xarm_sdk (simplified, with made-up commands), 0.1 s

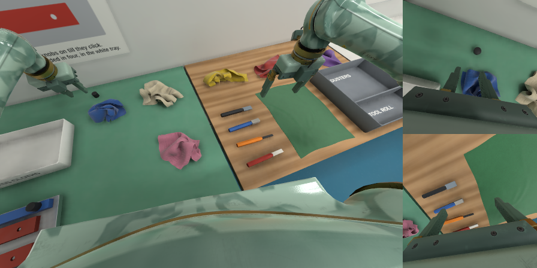R 457 -340 942, 0 0 -100, 0 -100 0, 110. L 630 402 896, 31 8 -95, 25 -97 0, 42. Base. Head -10 62. Camera 159 -11 1283, 46 -8 -88, -17 -99 0
right.set_servo_cartesian([457.3, -339.8, 941.7, 179.8, 0.0, 0.1])
right.set_gripper_position(850)
left.set_servo_cartesian([630.2, 402.2, 895.8, 179.7, -18.4, 14.8])
left.set_gripper_position(326)
base.move(0.0, 0.0, 0.0)
head.move(-9.9, 62.0)

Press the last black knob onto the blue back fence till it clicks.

right.set_servo_cartesian([457.4, -340.0, 941.5, 179.9, 0.0, 0.0])
left.set_servo_cartesian([669.8, 403.9, 875.8, 179.9, -20.1, 14.9])
